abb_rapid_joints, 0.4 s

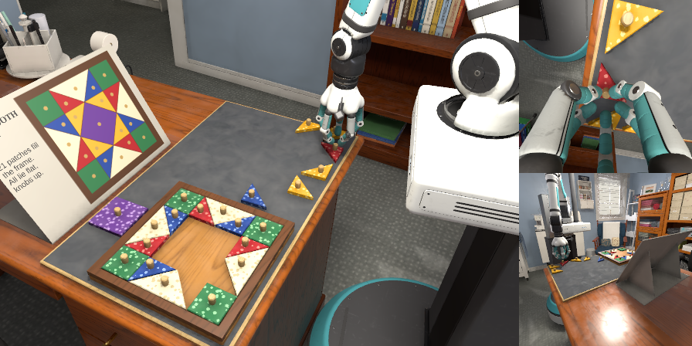R joints 35 24 141 0 15 15, 325 -187 71, 0 0 -100, 64 -77 0, 28, tips 0 -22 147, 21 -7 147, 13 18 147, -13 18 146, -21 -7 146. Torso joints 686. Base. Camera 241 770 704, 23 -74 -63, -95 -30 1
MoveAbsJ [35.1,23.6,140.8,-0.3,15.4,15.4], vmax, fine, tool0;
g_MoveTo 27.6;
Set_thumb [0.0,-21.6,147.0];
Set_index [20.7,-6.8,146.7];
Set_middle [12.8,17.6,146.5];
Set_ring [-12.7,18.0,146.4];
Set_little [-20.7,-6.6,146.4];
Set_torso [686.2];
Set_base [0.0,0.0,0.0];

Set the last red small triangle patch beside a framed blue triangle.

MoveAbsJ [35.1,28.8,139.6,-0.6,11.5,15.7], vmax, fine, tool0;
g_MoveTo 13.9;
Set_thumb [0.0,-12.1,147.0];
Set_index [13.5,-3.9,146.9];
Set_middle [8.6,12.0,146.7];
Set_ring [-8.8,12.4,146.5];
Set_little [-14.7,-4.7,146.5];
Set_base [0.2,0.1,0.0];
